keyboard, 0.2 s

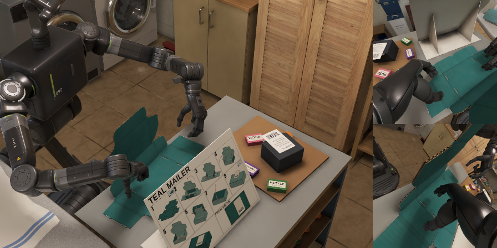R -203 1363 1227, 7 100 -2, 32 0 95, 90, tips 15 -5 124, 24 99 125, 6 99 125, -10 40 66, -21 39 59. L -20 1293 1446, -47 85 -23, -68 -18 71, 50, tips 15 -14 124, 24 -79 125, 6 -80 125, -10 -40 66, -21 -39 59. Base. Camera 2279, -1 66 75, 100 1 0

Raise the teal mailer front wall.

R> f1 w2 thumb 0 -1 0 index 0 1 0 L> d2 f2 s8 e1 l1 x1 thumb 0 -1 0 middle 1 1 0
